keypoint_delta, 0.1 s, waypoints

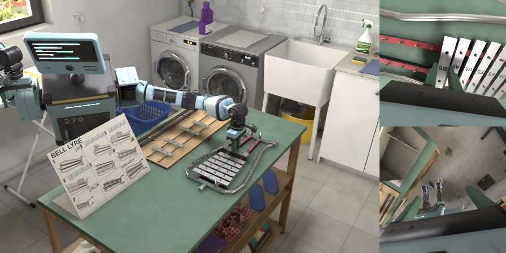R -703 759 1454, 0 100 0, -96 0 -29, 110. L 227 1082 1592, 0 100 -1, -59 0 -81, 24. Base. Camera 1145, 0 51 86, 100 0 0

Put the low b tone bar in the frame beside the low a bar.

R500500501501499500501499500 L497506498517501521489501482 B500500500
